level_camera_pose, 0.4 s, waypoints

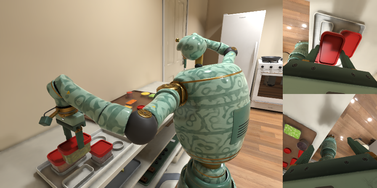R 406 210 1269, -1 100 1, 97 0 22, 110. L -264 343 483, 0 100 1, -82 -1 57, 65. Base. Camera 484, -1 33 95, 100 5 0
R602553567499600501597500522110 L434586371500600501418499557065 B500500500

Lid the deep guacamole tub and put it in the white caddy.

R601553567 L435594361499600500418499557055
